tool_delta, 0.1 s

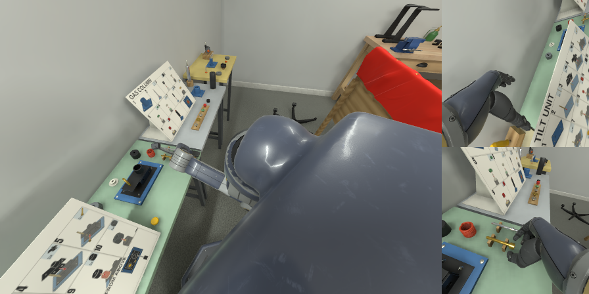R -227 598 430, -49 86 11, 22 0 98, 17, tips 15 24 124, 15 69 126, 6 44 74, -10 41 67, -21 39 60. L -484 300 -176, 0 100 0, 61 0 -80, 96, tips 15 12 123, 21 -106 124, 4 -106 125, -13 -107 122, -28 -104 102. Base. Head -57 50. Camera 624, 0 77 64, 100 0 0

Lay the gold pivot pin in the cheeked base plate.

R500500500500500500494t500504501i500495500m499500500r500500500l500500500 L500500500 B500500500 E500500
